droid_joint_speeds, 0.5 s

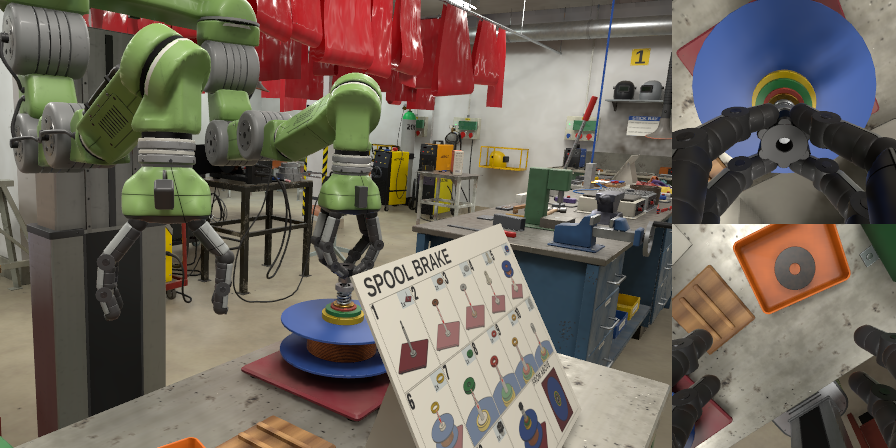R joints 11 2 84 28 125 138 -118, 565 -298 1050, 8 -5 -100, -58 -81 0, 96, tips 18 -56 146, 18 56 147, -18 56 147, -18 -56 146. L joints -19 13 73 22 127 138 28, 566 30 1031, 0 0 -100, 48 88 0, 6, tips 19 11 145, 18 -11 145, -18 -11 145, -18 11 145. Torso joints 776. Base. Camera 1067 -647 1254, -60 78 -18, 78 62 5

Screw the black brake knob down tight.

[0.00, 0.01, 0.01, -0.01, -0.01, 0.01, -0.01, 0.24, 0.000, 0.000, 0.000, 0.000, 0.000, 0.000, 0.000, 0.000, 0.000, 0.000, 0.000, 0.000, 0.00, 0.01, 0.14, -0.21, 0.09, -0.12, -2.02, 1.00, 0.000, 0.005, 0.003, 0.000, -0.008, 0.004, 0.000, -0.008, 0.004, 0.000, 0.005, 0.004, -0.005, 0.000, 0.000, 0.000]
